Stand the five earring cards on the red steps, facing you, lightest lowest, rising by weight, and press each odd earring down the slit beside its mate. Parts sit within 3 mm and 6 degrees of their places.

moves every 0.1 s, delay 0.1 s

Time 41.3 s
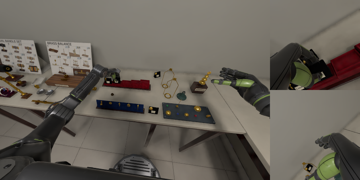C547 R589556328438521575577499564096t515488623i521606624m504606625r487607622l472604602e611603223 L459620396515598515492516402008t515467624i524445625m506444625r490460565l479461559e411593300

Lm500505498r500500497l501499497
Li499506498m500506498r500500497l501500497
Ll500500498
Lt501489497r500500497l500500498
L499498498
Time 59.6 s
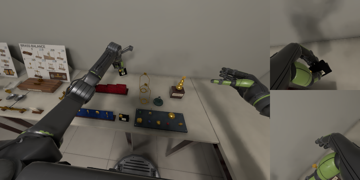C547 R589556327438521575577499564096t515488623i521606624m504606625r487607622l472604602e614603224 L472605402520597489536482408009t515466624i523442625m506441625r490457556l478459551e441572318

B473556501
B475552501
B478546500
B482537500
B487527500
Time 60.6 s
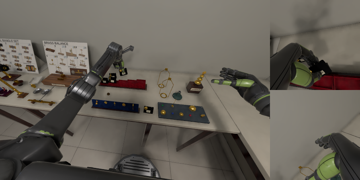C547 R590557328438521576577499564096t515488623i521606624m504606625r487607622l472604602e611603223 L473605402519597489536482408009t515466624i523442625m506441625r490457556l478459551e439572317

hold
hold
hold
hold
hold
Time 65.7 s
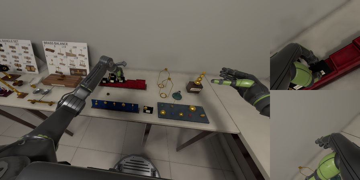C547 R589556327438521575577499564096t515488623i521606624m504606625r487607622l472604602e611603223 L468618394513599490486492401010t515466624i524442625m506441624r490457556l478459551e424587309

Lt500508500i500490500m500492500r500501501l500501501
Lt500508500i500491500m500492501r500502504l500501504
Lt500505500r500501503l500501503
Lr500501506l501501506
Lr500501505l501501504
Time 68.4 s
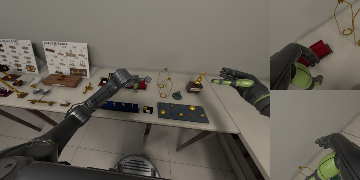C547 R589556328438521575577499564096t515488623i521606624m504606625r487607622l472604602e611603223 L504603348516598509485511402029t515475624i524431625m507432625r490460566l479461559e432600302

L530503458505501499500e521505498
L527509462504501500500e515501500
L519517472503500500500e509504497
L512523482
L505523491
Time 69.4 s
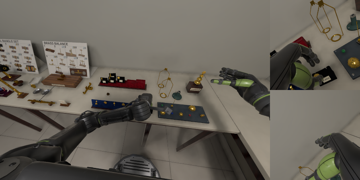C547 R589557328438521575577499564096t515488623i521606624m504606625r487607622l472604602e610603223 L519615328517597516485519403029t515475624i524431625m507432625r490460566l479461559e438606297

L499500500
L499508502500501499500
L499516504500502500500
L499520503500502500500
L500520501
L500519499e494504495
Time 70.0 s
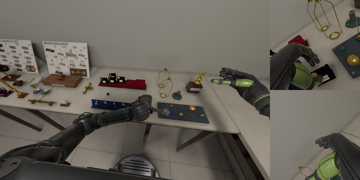C547 R589557328438521575577499564096t515488623i521606624m504606625r487607622l472604602e610603223 L519621330517597516483519403029t515475624i524431625m507432625r490460566l479461559e435608295

L499515499
L499508500
hold
L499499499
hold
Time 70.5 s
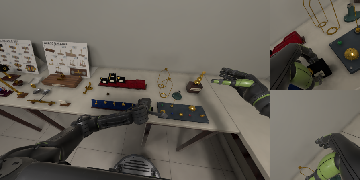C547 R589556328438521575577499564096t515488623i521606624m504606625r487607622l472604602e610603223 L519628330517597516482519403029t515475624i524431625m507432625r490460566l479461559e433609293

Lt500495500i500505500m500505500
hold
Li500505500m500505500
Lt500496500i500505500m500505500
Li500505500m500505500
Lt500496500i500505500m500505500
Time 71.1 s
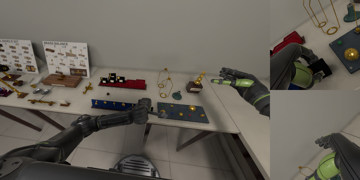C547 R589556328438521575577499564096t515488623i521606624m504606625r487607622l472604602e611603224 L519628330517597516482519403016t515469624i524438625m507439625r490460566l479461559e433609293

Lt500496500i500505500m500505500
Lt500496500i500505500m500506500
Lt500499499i499501499m500501499
Lt500494498i499502499m499503498r500500499l500500499
Lt501489497i499504498m499504497r500500497l500500497
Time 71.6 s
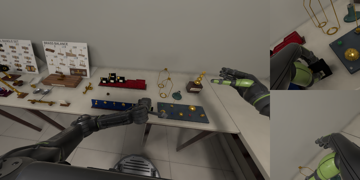C547 R589556328438521575577499564096t515488623i521606624m504606625r487607622l472604602e610603223 L519628330517597516482519403010t515468624i524443625m507443626r490460566l479461559e433609293

Lt501488496i499505498m499505497l501500497
Lr500500497
Lt501489497i499505499m500506498r500500497l501499497
hold
Li499506498r500500497l500500498
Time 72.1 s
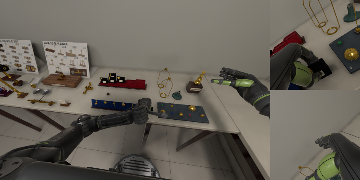C547 R589556328438521575577499564096t515488623i521606624m504606625r487607622l472604602e610603224 L519628330517597516482519403008t515466624i524443625m506443625r490460561l479460555e433609293

Lr500499497l500500498
L499498499
L499489499
L499477499r500499498l500499499
L499464499
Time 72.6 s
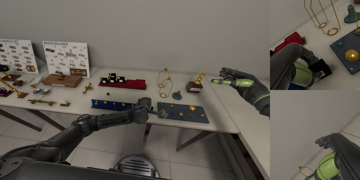C547 R589556328438521575577499564096t515488623i521606624m504606625r487607622l472604602e611603224 L519625330517597516482519403008t515466624i524444625m506443625r490459558l479460553e433609294

L498455500
L495452507i499504499r499499499l500499499e511480520
L490456516e502473524
L484471529e490475520
L478486539499499500500e482483511
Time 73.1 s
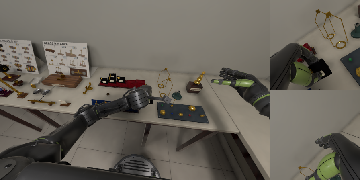C547 R589557328438521575577499564096t515488623i521606624m504606625r487607622l472604602e610603224 L517603335518597516483519403008t515466624i524443625m506443625r490458556l478459551e437600303

L476494544499499500500
L476497545499499500500
L476499546
L475498546500499500500
L475499545499499500500
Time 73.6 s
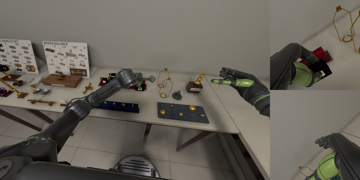C547 R589556328438521575577499564096t515488623i521606624m504606625r487607622l472604602e611603223 L504601359517598514484517403008t515466624i524443625m506443625r490458556l478458551e428593306

L476499546
L476499546500499500500e493485507
L476500545500499500500
L478503539
L483508531500499500500
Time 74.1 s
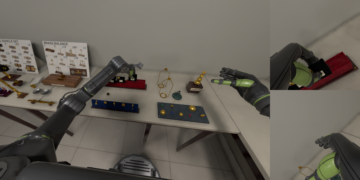C547 R589556328438521575577499564096t515488623i521606624m504606625r487607622l472604602e611603223 L492602384516598512485515402008t515466624i524443625m506443625r490458556l478458551e424586309

L489513520
L495514509
L498509502
hold
hold
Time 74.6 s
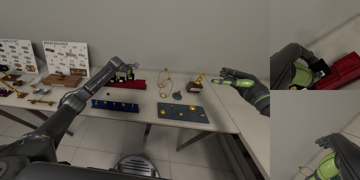C547 R589556327438521575577499564096t515488623i521606624m504606625r487607622l472604602e611603223 L488607391516598512486514402008t515466624i524443625m506443625r490458556l478458551e425586309

hold
L499506498500501499500
L499512498500502498500t500489496i499505498r500499499
L499513498
L499510499500501499500
L499509499
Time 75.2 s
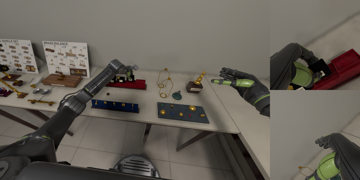C547 R589556327438521575577499564096t515488623i521606624m504606625r487607622l472604602e611603223 L488611391518598512485515402008t515466624i524444625m506443625r490457556l478458551e424588308

L499508499
L499504499
L499501499
hold
hold
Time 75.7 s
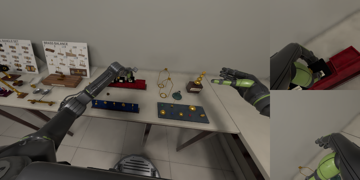C547 R589556328438521575577499564096t515488623i521606624m504606625r487607622l472604602e611603223 L488615391518598512484515402008t515466624i524443625m506443625r490457556l478458551e424590307

Lt500495499i500502500m500503499
Lt500501500i500501500m500501500
Lt500502500i500498500m500498500
Lt500504500i500496500m500496500
Lt500510500i500489499m500488499r500501502l500501501
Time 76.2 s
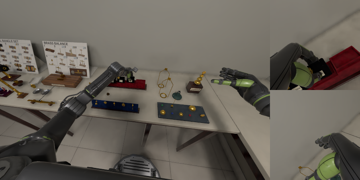C547 R589556328438521575577499564096t515488623i521606624m504606625r487607622l472604602e611603223 L488615391518598512484515402011t515467624i524442626m507442626r490457556l478458551e424590307

Lt500510500i500490499m500488499r501503503l501503503
Lt500504501i500493500m500493500r500502506l501502505
Lm500499500r500501504
Lt500499500l500500502
Li500501500r500500502l500500502
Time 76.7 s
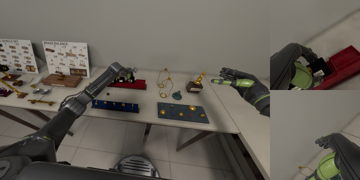C547 R589556327438521575577499564096t515488623i521606624m504606625r487607622l472604602e611603223 L488615391518598511484514402031t515476625i524431625m507430625r490460561l479461555e424590307

hold
Lr500500502
Lr500500502l501500502
L499493500r500500502
L499483501r500500502
L497475503l500500501
L493472506r500500501
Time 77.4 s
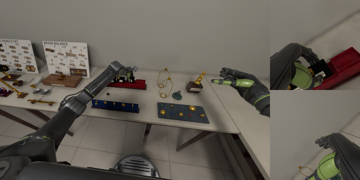C547 R589556327438521575577499564096t515488623i521606624m504606625r487607622l472604602e611603223 L488612391518598512484514402030t515476624i524431625m507431625r490460565l479461559e424588308

L482478512500498500500
L466488519501495501500
L455496524502492501500
L452498526502492500500
L452499527502493500500e490489502
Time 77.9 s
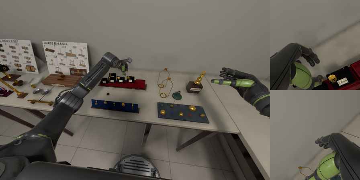C547 R589557328438521575577499564096t515488623i521606624m504606625r487607622l472604602e610603223 L475604400516598514491516402030t515476624i524431625m507431625r490460566l479461560e421583310

L452498527502493500500e491487503
L454501525502492501500
L457505523502492501500
L465513519502493501500
L476520513
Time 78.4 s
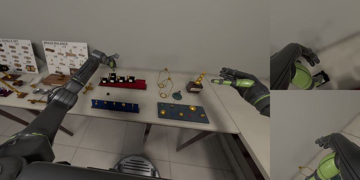C547 R589556327438521575577499564096t515488623i521606624m504606625r487607622l472604602e611603223 L451605414513597518504518402030t515476624i524431625m507431625r490460566l479461560e418577311

L487523507
L494521503
L498515500
hold
L500501499
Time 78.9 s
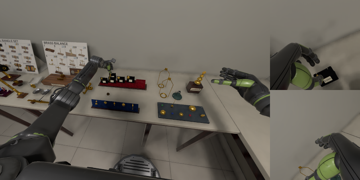C547 R589556327438521575577499564096t515488623i521606624m504606625r487607622l472604602e611603223 L444615418512597520507519402030t515476624i524431625m507431625r490460566l479461560e420579311

hold
hold
L500507501500500499500
L501515503500501499500
L501521502
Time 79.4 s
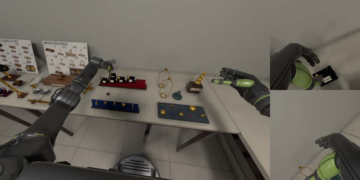C547 R589556327438521575577499564096t515488623i521606624m504606625r487607622l472604602e611603223 L444617419512597520507519402030t515476624i524431625m507431625r490460566l479461560e421580311

L500520501
L500518499
L500515499
L499509499
L499502499500500499500
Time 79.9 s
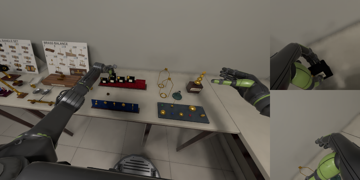C547 R589556327438521575577499564096t515488623i521606624m504606625r487607622l472604602e611603223 L444628419513597520506519402030t515476624i524431625m507431625r490460566l479461560e425582311

hold
hold
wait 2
Lt500496500i500505500m500505500
hold
Lt500496500i500505500m500505500
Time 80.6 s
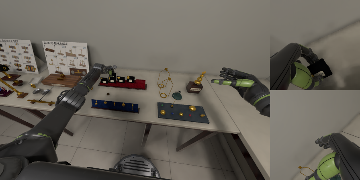C547 R589556327438521575577499564096t515488623i521606624m504606625r487607622l472604602e611603223 L444629420513597520506519402025t515474624i524434625m507433625r490460566l479461560e425582311

Lt500496500i500505500m500505500
Lt500496500i500505500m500505500
Lt500496500i500505500m500505500
Lt500496500i500506500m500505500
Lt500496500i500506500m500505500
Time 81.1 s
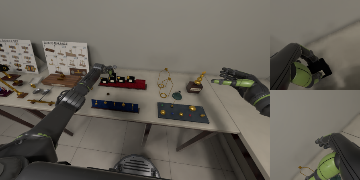C547 R589556327438521575577499564096t515488623i521606624m504606625r487607622l472604602e611603223 L444628420513597520506519402012t515468624i524441626m507441625r490460566l479461560e425582311

Lt500498499i499502499m500501499
Lt500494498i499502498m499502498r500500499l500500499
Lt501489497i498504498m499504498r500500497l501500497
Lt501488496m499505498
Lt501489497i499506498r500500497l501499497
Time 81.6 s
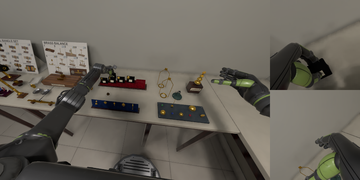C547 R589556327438521575577499564096t515488623i521606624m504606625r487607622l472604602e611603223 L444628420513597520506519402009t515466624i524443626m506442625r490460563l479461557e425582311

Lm500506498r500500497l501500497
Li499507498l500500498
Li499506498r500500497l500500498
hold
L500494498t501489497r500499497l500499498
L500483498
